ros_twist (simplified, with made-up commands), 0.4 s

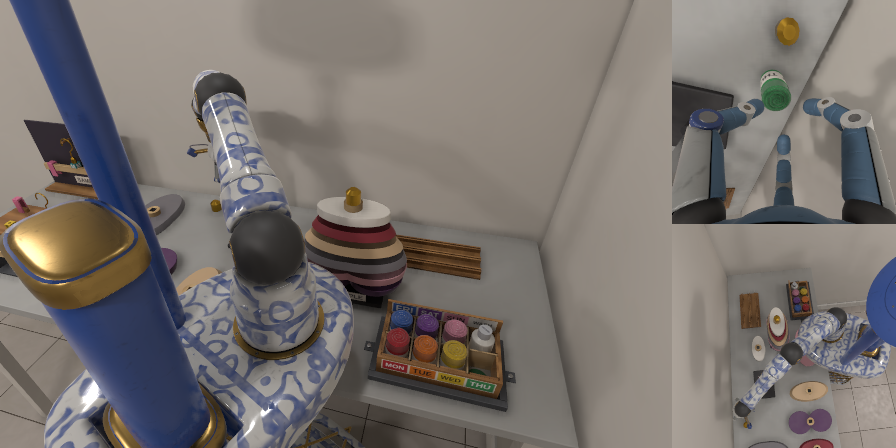R 401 559 128, 20 5 -98, 95 24 21, 52, tips 0 -34 146, 29 17 147, -29 17 146. Base. Camera -227 -375 740, 62 51 -60, 63 -78 -2

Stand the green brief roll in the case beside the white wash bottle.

twist: {linear: {x: 0.001, y: 0.001, z: -0.012}, angular: {x: 0.00, y: 0.00, z: 0.00}}
gripper: {position: 0.051}
thumb: {thumb_x: 0.000, thumb_y: 0.000, thumb_z: 0.000}
index: {index_x: 0.000, index_y: 0.000, index_z: 0.000}
middle: {middle_x: 0.000, middle_y: 0.000, middle_z: 0.000}
cmd_vel: {linear: {x: 0.000, y: 0.000}, angular: {z: 0.000}}
